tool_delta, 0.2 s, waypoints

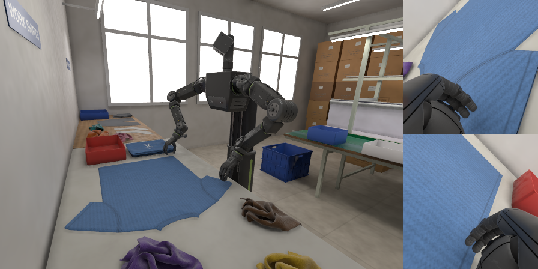R -214 472 1334, 0 100 0, -87 0 -49, 40, tips 13 13 104, 18 66 105, 4 66 105, -10 66 102, -23 68 92. L 143 472 963, 0 100 0, 87 0 50, 40, tips 12 -13 104, 17 -66 106, 4 -66 105, -10 -67 102, -23 -68 92. Base. Camera 514, 1 24 97, 100 -3 0

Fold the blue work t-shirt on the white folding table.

R497503512500500500501t500500500i500500500m500500501r500500500l500500500 L502500513500500500499t500500500i500500500m500499500r500500500l500500500 B500500500
